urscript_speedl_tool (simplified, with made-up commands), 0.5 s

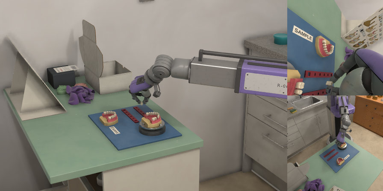R -22 708 1730, 15 85 51, -96 2 26, 0, tips 15 39 123, 18 59 121, 6 37 87, -8 31 78, -18 32 70. Base. Camera 812, -1 37 93, 100 2 0

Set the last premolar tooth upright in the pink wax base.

speedl(in_tool([0.065, -0.098, -0.041, 0.37, 0.07, 0.57]), a=5)
rq_move(255)
set_thumb([0.000, 0.000, 0.000])
set_index([0.000, 0.000, 0.000])
set_middle([0.000, 0.000, 0.000])
set_ring([0.000, 0.000, 0.000])
set_little([0.000, 0.000, 0.000])
set_base([0.000, 0.000, 0.000])
